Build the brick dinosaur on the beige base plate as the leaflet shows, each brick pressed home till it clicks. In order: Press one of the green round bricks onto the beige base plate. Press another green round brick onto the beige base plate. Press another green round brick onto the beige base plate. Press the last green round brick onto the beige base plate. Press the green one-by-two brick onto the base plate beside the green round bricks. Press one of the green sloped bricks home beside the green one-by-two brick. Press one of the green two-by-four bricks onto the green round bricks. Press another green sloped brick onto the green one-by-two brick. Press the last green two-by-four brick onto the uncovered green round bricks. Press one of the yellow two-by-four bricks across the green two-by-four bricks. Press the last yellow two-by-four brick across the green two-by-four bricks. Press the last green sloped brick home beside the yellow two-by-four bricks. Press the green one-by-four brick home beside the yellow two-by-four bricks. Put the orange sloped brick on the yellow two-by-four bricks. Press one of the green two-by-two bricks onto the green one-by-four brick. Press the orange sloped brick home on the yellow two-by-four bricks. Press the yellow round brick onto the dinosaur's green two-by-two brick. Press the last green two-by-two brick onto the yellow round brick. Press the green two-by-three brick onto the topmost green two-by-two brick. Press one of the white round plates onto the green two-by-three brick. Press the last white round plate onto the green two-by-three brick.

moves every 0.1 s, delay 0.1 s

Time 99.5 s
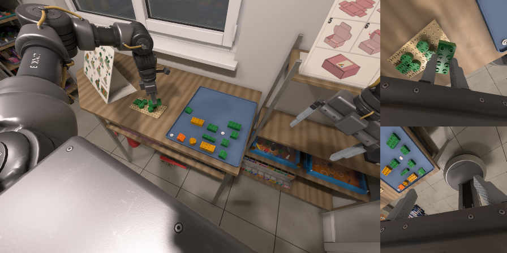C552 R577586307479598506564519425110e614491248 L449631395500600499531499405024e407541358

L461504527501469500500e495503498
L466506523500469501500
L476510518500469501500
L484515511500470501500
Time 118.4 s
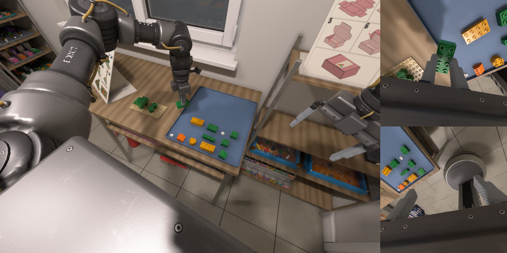C552 R577587307479598506564518425110e615491248 L484629390501600500538500407024e435538365

L448499516500479500500
L449500515500480500500
L449502515500480500500
L451503514500480501500e472502492
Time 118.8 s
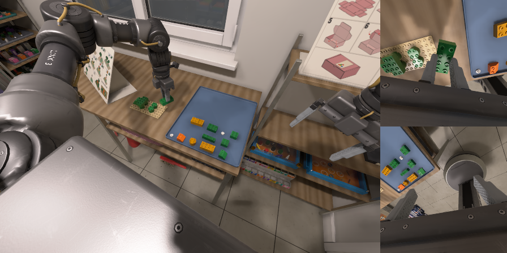C552 R577587307479598506564519425110e615491248 L464629396500600500562500421024e420540362

L455505513500479500500e475502492
L464507511500480500500
L473512508500480500500
L483514505500482501500
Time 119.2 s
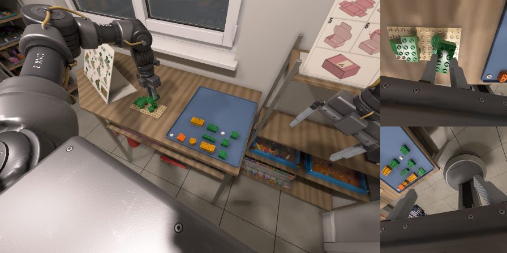C552 R577586307479598506564518425110e615491248 L448631401500600500581499441024e409541359

L492515502500486501500
L499510501500491500500
L501506499
L501501499
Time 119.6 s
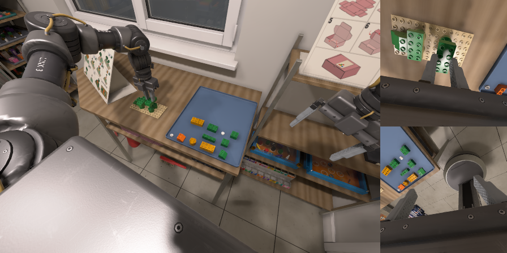C552 R577586307479598506564518425110e614491248 L444636402500600500590500456024e408544359

hold
hold
L500504500
L500508500
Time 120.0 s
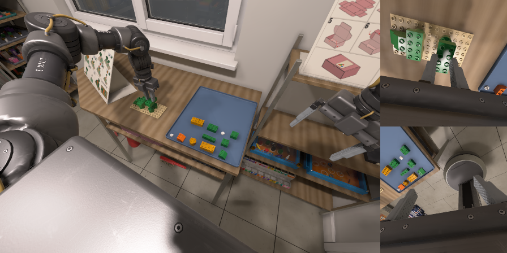C552 R577586307479598506564518425110e615491248 L445637402500600500590500457024e408545359

L500511499
L500511500501500500500
L500509500
L500508500
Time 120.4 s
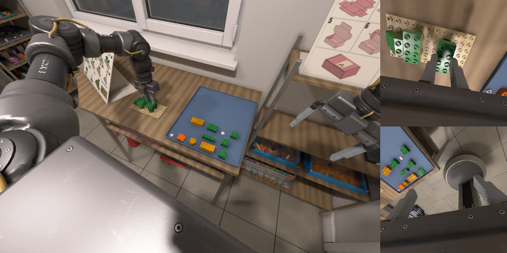C552 R577586307479598506564518425110e615491248 L445641402500600500590500457024e408547359

L500506500
L500505500
L500506500
L500509500
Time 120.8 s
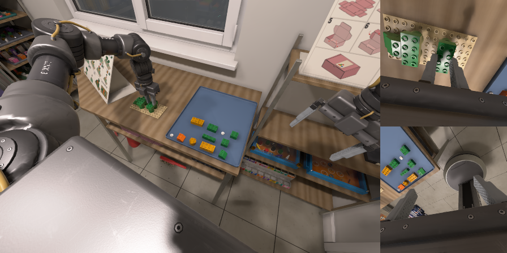C552 R577586307479598506564518425110e614491248 L444643402500600500590500456024e409548360

L500512500
L500515500
L500515500
hold
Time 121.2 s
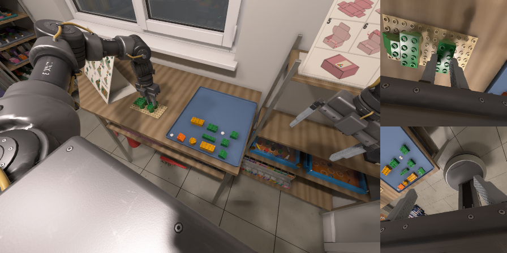C552 R577586307479598507564519425110e614491249 L445644403500600501590501457025e409549361

hold
L500506500
L500500500499500500510
L500499500499500500509
hold
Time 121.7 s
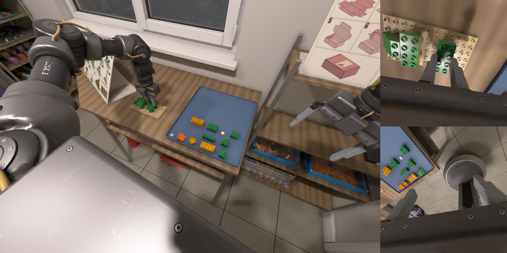C552 R577586307479598506564518425110e615491248 L445644402500600501590501457024e409549359

hold
hold
hold
L500499500
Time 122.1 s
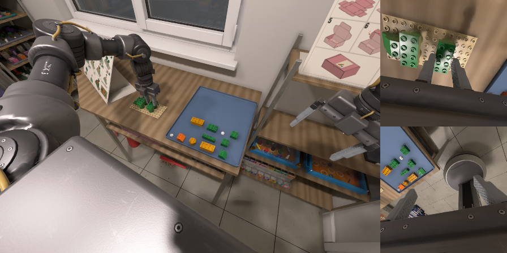C552 R577586307479598506564518425110e614491248 L445643402500600500590500457033e409549360

hold
L500498499
L500490499
L502482499
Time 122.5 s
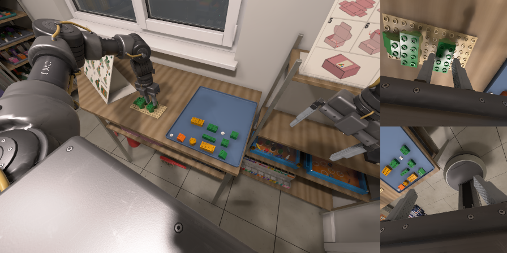C552 R577586307479598506564518425110e614491248 L445643402500600500590500457033e409548359

L515477495
L529479488500499500500
L544485482
L551492479499499500540e526492508
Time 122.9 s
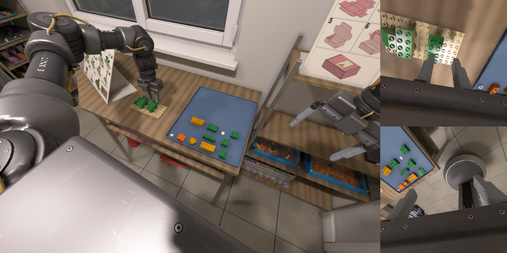C552 R577586307479598506564518425110e615491248 L452635399500600501590500457033e410545360

L555497477e534497510
L555499478500499500500e536494509
L556502477e540492508
L555505477500499500500
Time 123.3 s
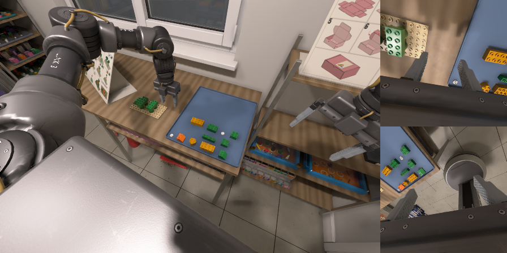C552 R577587307479598506564518425110e614491248 L473634390500600500591500458066e421543363

L554506478
L552508479
L548510481500499499500
L541512484
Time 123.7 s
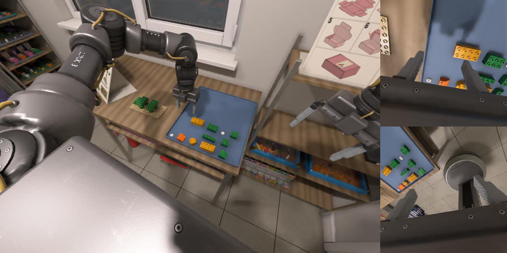C552 R577586307479598506564518425110e614491248 L494636382500600500591500459073e439543365

L530516487500499500500
L520519491500499500500
L510518495
L504515499
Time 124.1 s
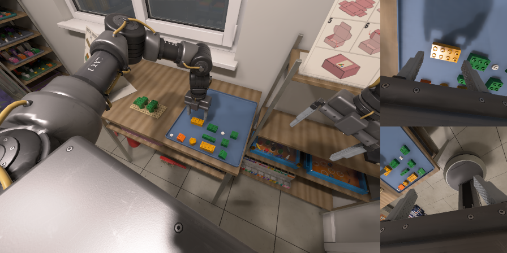C552 R577586307479598506564518425110e614491248 L505643377500600500592500460073e451547366

L500509500
hold
hold
L500507500
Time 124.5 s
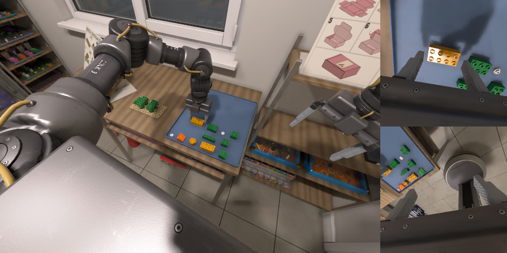C552 R577586307479598506564518425110e614491248 L506646377500600500592500461073e452550365

L500514500
L499517500
L500513500
L500507500
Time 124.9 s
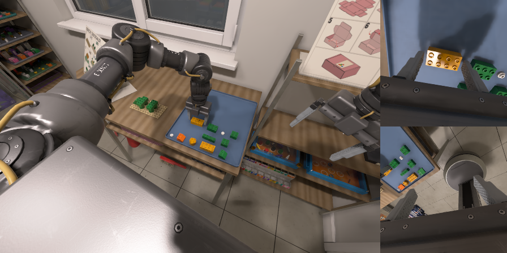C552 R577586307479598506564518425110e614491248 L505651377500600500592500461073e453553365

L500503499
hold
L500500500500500500460
L500500500500500500460
L500500500500500500460
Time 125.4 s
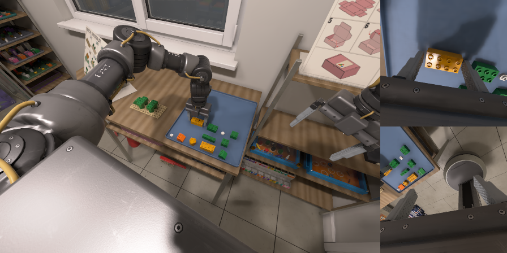C552 R577586307479598506564518425110e614491248 L506652377500600500592500461073e453554365

L500500500500500500460
L500500500500500500490
L500500500500500500490
L500498500500500500490
L500491500e500490500
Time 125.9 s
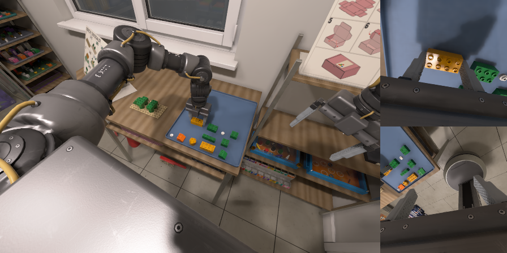C552 R577586307479598506564518425110e614491248 L506652377500600500592500461062e453554365

L499480500
L492470502
L481464506
L466467512
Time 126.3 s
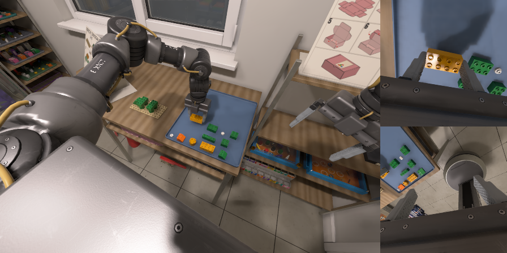C552 R577587307479598506564518425110e614491248 L504644378500600501592500460062e451549365

L454473516
L446481519
L445485519499501500500
L444489519
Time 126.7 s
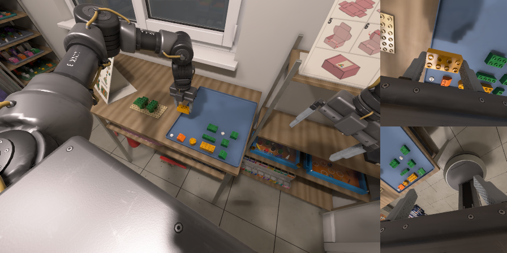C552 R577587307479598506564518425110e615491248 L486634384500600500592500460062e435542365

L444491519
L444493520500501500500e461494490
L443495520
L444497520
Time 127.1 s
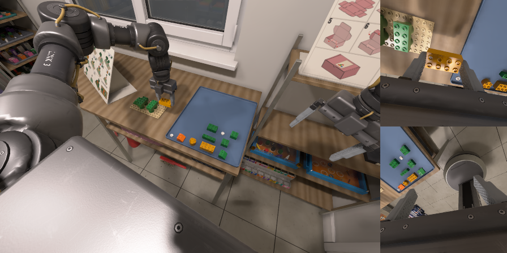C552 R577587307479598506564518425110e615491248 L464631392501600499591499459062e418540362

L446500519501501501500
L451502517
L458505515500501501500
L468510511500501500500
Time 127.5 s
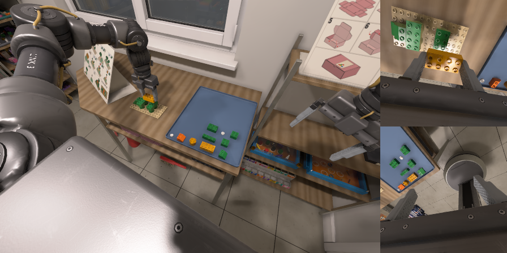C552 R577586307479598506564518425110e615491248 L444631399500600500591500458062e406540358

L477514508
L488516504
L496514502
L500509500
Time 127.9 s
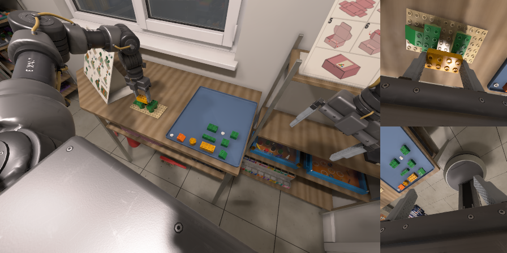C552 R577586307479598506564518425110e615491248 L436636402500600500590500457062e402543356

hold
hold
hold
L500503500500501500500
L500507501
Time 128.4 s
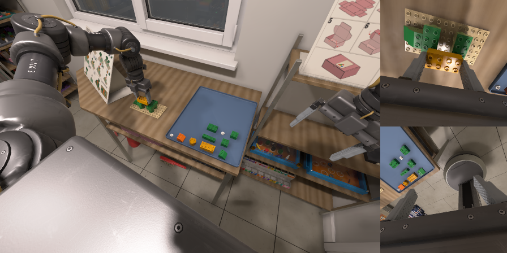C552 R577586307479598506564518425110e614491248 L436638402500600500590500457062e402544356

L500509500
L501507500
L501505500
L500504500
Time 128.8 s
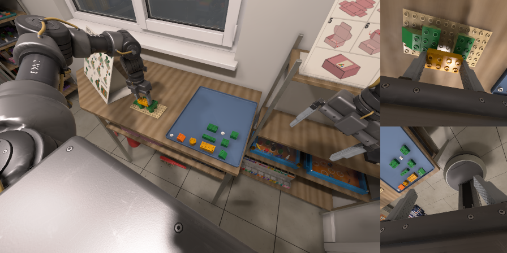C552 R577587307479598506564518425110e614491248 L436640402500600500590500456062e403546357

L500505500
L500506500
L500509500
L500510500
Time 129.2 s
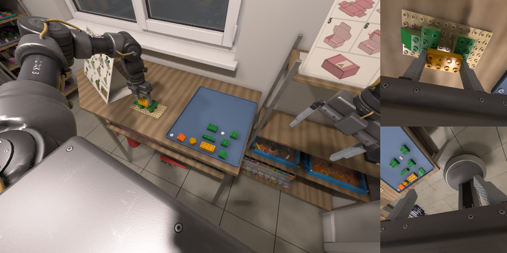C552 R577586307479598507564519425110e614491249 L436641402500600500590500456062e403546358

L500509500
hold
hold
hold
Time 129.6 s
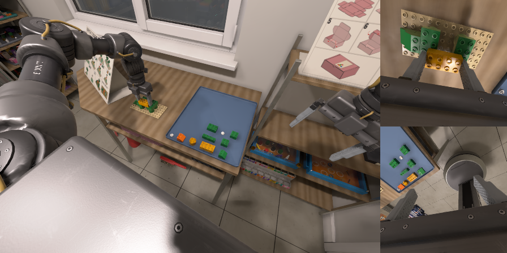C552 R577587307479598507564519425110e614491249 L436642403500600501590500456062e404547358

L500504500e500499500
L500501500499500500510e499496500
L500500500e499496500
hold
L500499499500500500500
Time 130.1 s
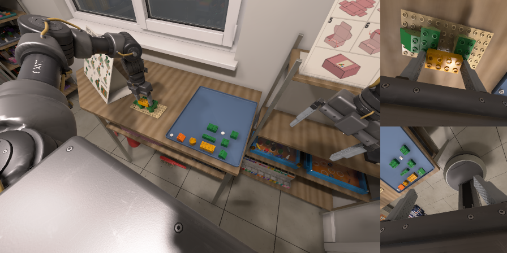C552 R577586307479598506564518425110e614491248 L436642402500600500590500456072e404546357

L500497499
L499490500
L502482499
L513479490
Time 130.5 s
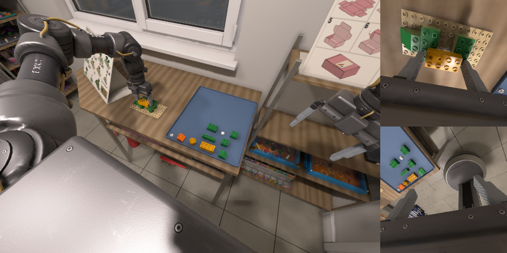C552 R577586307479598506564518425110e614491248 L436641402500600500590500456072e403545357

L526481479
L538486470
L544492466
L547496464e517496507
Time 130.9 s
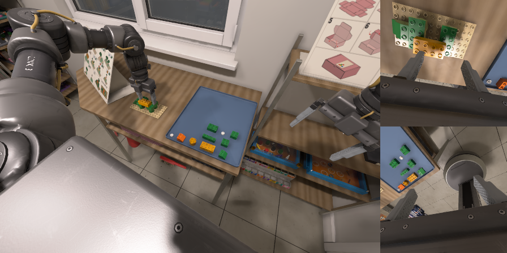C552 R577586307479598506564518425110e615491248 L444633395500600500590500456072e403542357

L547498464500499500500e520494508
L547499463
L547500463
L547501463
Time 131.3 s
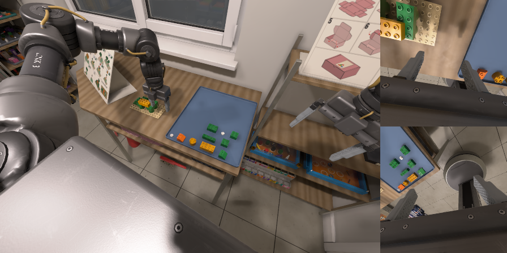C552 R577587307479598506564518425110e615491248 L463633381500600501590501457072e411540360

L547502463
L547503463e543499509
L547504463
L548505463
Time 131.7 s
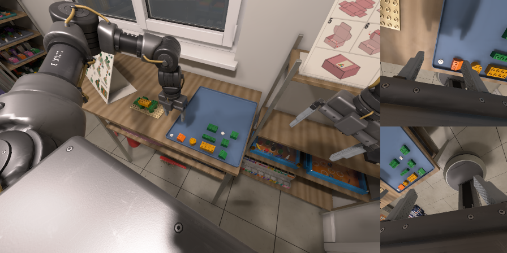C552 R577587307479598506564518425110e614491248 L481633367500600501590501457072e426540364

L547506463499499499500
L546507464
L544509466
L540510469500500500500e550507496
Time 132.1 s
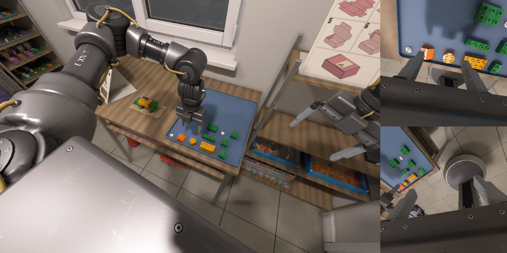C552 R577586307479598506564518425110e614491248 L499635352500600500591500458072e445542365

L535512472e545509494
L527514479e535509494
L519518485
L509517493
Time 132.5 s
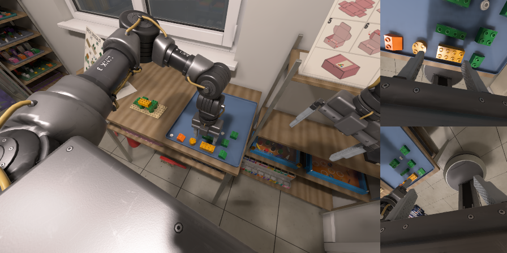C552 R577587307479598506564518425110e614491248 L513640342500600500591500458072e463546364

L503515498
L500509500
hold
hold
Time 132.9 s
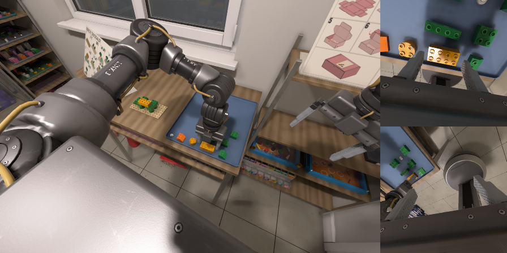C552 R577586307479598506564518425110e614491248 L516646340500600500591500458072e467550363

hold
hold
L499507500
L499514500
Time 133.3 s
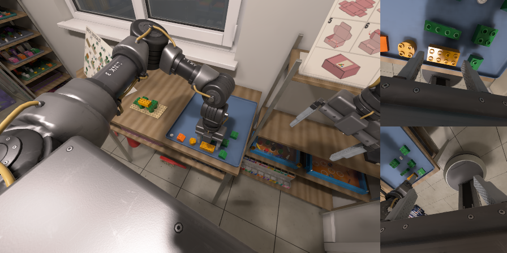C552 R577586307479598506564518425110e614491248 L516646340500600500591500458072e467550363

L500516500
L501512501
L500508500
hold
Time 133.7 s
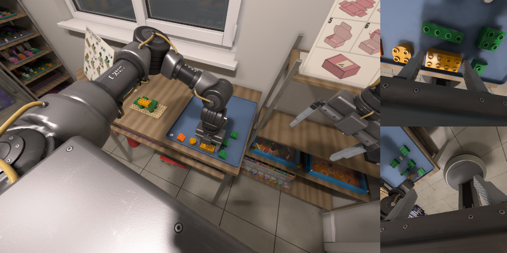C552 R577586307479598506564518425110e614491248 L516652340500600500591500458072e467554362

L500501500
hold
L500500500500500500460
L500500500500500500460
L500500500500500500460
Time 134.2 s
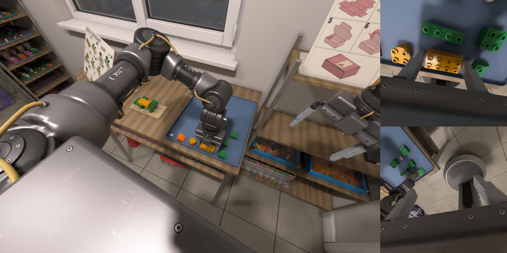C552 R577586307479598506564518425110e614491248 L516652340500600500591500458067e467555363

L500500500500500500460
L500500500500500500490
L500500500500500500490
L500494500500500500490
L500485500
L495473504
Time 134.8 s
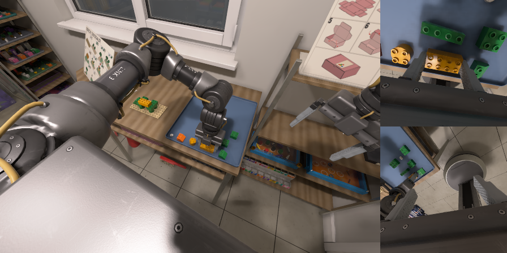C552 R577586307479598506564518425110e614491248 L516652340500600500591500458062e467555363

L488466510
L476464521
L466471530
L458478537e447480505
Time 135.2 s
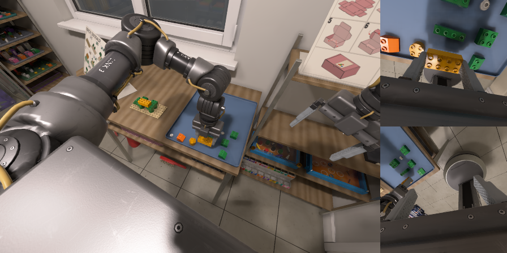C552 R577586307479598506564519425110e614491248 L512640344500600500591500458062e460546364

L455483540e446484502
L455486541e448488499
L454489541e449493497
L455491541e452495495
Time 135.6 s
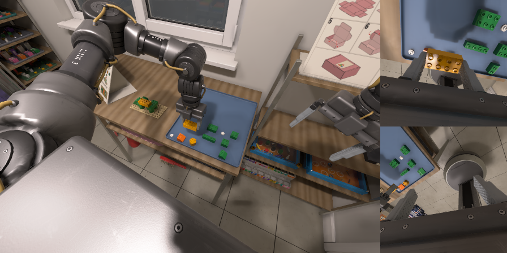C552 R577587307479598506564518425110e615491248 L495632359500600500591500458062e439540365

L454492542e457495493
L454494542e462497492
L454494542e465496491
L454496541
